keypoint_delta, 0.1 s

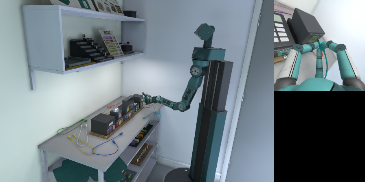R 110 698 1976, -29 23 93, 93 -16 33, 10, tips 0 -11 150, 13 8 152, -12 7 152. Base. Camera 1671, 1 30 95, 100 -4 0

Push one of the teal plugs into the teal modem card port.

R500520500510499504490502497t500500501i494496497m505497497
